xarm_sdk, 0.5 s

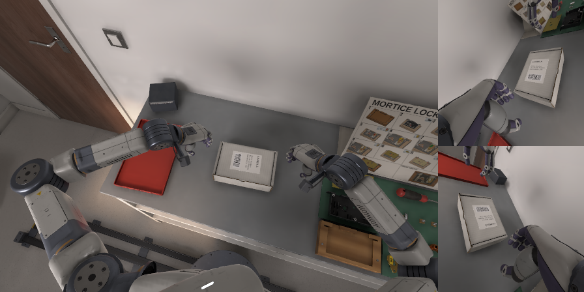R 494 -174 174, 0 0 -100, 78 63 0, 46, tips 14 17 124, 21 78 125, 4 78 125, -13 78 121, -27 80 109. L 503 167 172, 0 0 -100, -75 67 0, 46, tips 15 -16 125, 21 -77 125, 4 -78 126, -13 -78 122, -28 -80 109. Base. Camera 162 -5 946, 42 12 -90, 20 -98 -4
right.set_servo_cartesian([493.9, -173.7, 173.8, 180.0, 0.0, 128.8])
right.set_gripper_position(409)
right.move_thumb(14.4, 16.6, 124.1)
right.move_index(21.3, 77.8, 125.3)
right.move_middle(4.0, 77.8, 125.5)
right.move_ring(-12.7, 77.8, 121.4)
right.move_little(-27.1, 80.3, 109.4)
left.set_servo_cartesian([502.8, 166.5, 171.6, 179.9, -0.1, -131.7])
left.set_gripper_position(411)
left.move_thumb(14.6, -16.1, 124.6)
left.move_index(21.4, -77.4, 125.5)
left.move_middle(3.7, -77.7, 125.5)
left.move_ring(-12.6, -77.9, 121.9)
left.move_little(-27.6, -80.1, 109.3)
base.move(0.0, 0.0, 0.0)

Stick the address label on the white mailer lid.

right.set_servo_cartesian([492.6, -175.0, 174.0, 180.0, 0.0, 128.9])
right.set_gripper_position(411)
right.move_thumb(14.5, 16.4, 124.1)
right.move_index(21.3, 77.9, 125.3)
right.move_middle(4.0, 78.2, 125.4)
right.move_ring(-12.7, 78.0, 121.4)
right.move_little(-27.2, 80.5, 109.4)
left.set_servo_cartesian([502.1, 165.8, 172.1, 179.9, -0.1, -131.7])
left.set_gripper_position(412)
left.move_thumb(14.7, -15.9, 124.6)
left.move_index(21.4, -77.5, 125.5)
left.move_middle(3.8, -77.3, 125.5)
left.move_ring(-12.6, -78.1, 122.0)
left.move_little(-27.6, -80.3, 109.2)
base.move(0.0, 0.1, 0.0)
